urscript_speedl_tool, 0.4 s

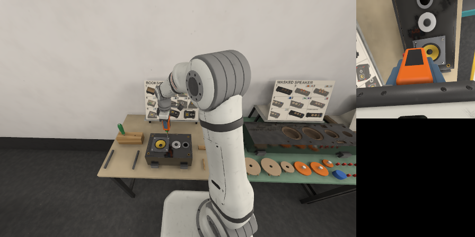R -72 532 499, -1 100 1, -11 1 -99, 42. Base. Head 2 44. Camera 815, 0 70 72, 100 0 0

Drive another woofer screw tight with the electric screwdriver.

speedl(in_tool([0.000, 0.000, -0.018, 0.00, 0.00, 0.00]), a=5)
rq_move(181)
set_base([0.000, 0.000, 0.000])
set_head([0.00, 0.00])
